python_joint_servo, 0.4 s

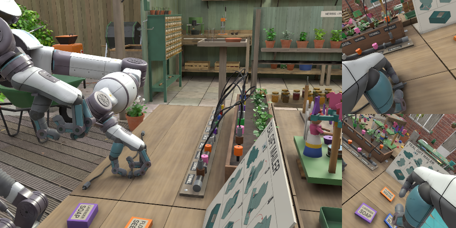R joints 138 83 -86 120 82 -70 29, 657 -401 236, 1 0 -100, 98 19 0, 9, tips 24 37 133, 26 79 135, 8 54 93. L joints 116 26 -95 117 39 -85 111, 685 -93 1, 4 -21 -98, -98 -20 1, 9, tips 24 -37 133, 26 -80 135, 8 -54 93. Torso joints 287. Base. Camera 1051 -1026 499, -23 93 -28, 97 23 -1
right.servo_j([2.402, 1.451, -1.504, 2.102, 1.427, -1.214, 0.501])
right.gripper.move(0.009)
right.move_thumb(0.024, 0.037, 0.133)
right.move_index(0.026, 0.079, 0.135)
right.move_middle(0.008, 0.054, 0.093)
left.servo_j([2.019, 0.459, -1.657, 2.041, 0.681, -1.481, 1.933])
left.gripper.move(0.009)
left.move_thumb(0.024, -0.037, 0.133)
left.move_index(0.026, -0.080, 0.135)
left.move_middle(0.008, -0.054, 0.093)
torso.move(0.287)
base.move(0.000, 0.000, 0.000)

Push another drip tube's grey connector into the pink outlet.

right.gripper.move(0.010)
right.move_index(0.026, 0.080, 0.135)
right.move_middle(0.009, 0.054, 0.092)
left.servo_j([2.018, 0.459, -1.657, 2.040, 0.678, -1.480, 1.933])
left.gripper.move(0.003)
left.move_thumb(0.024, -0.041, 0.133)
left.move_index(0.027, -0.075, 0.135)
left.move_middle(0.008, -0.055, 0.093)
